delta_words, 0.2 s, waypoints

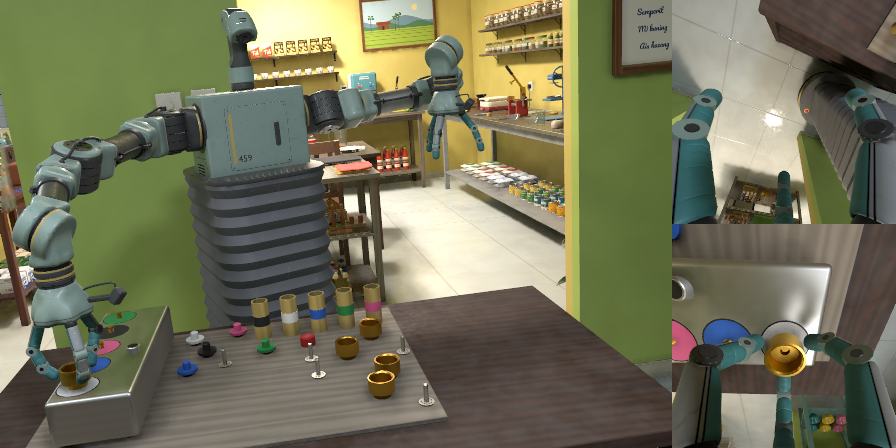R -475 434 960, 0 100 0, -37 0 -93, 52, tips 0 -34 147, 30 17 146, -29 17 146. L 271 224 1635, -1 100 0, -53 0 -85, 142, tips 0 82 147, 71 -41 147, -71 -41 147. Base. Camera 561, -2 23 97, 100 10 0

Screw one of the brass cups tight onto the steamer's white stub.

R tipaway 0 open 1t500500500i500500500m500500500 L right 0 B500500500
